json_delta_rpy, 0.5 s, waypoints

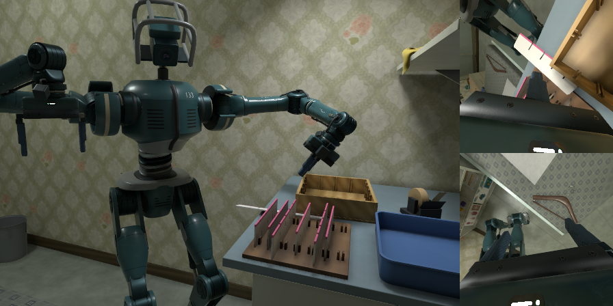R 307 -370 1048, 0 0 -100, 0 -100 0, 110. L 393 351 931, -37 -47 -81, 49 64 -59, 0. Base. Camera 1161 -403 1180, -84 51 -18, 52 86 2

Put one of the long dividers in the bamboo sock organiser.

{"right": {"position": {"x": -0.1, "y": 0.1, "z": 0.1}}, "left": {"position": {"x": -64.3, "y": -35.6, "z": 10.3}, "rotation": {"roll": -21.1, "pitch": 15.6, "yaw": 20.1}}, "base": {"forward": -0.1, "left": 0.1, "turn_left": 0.0}}
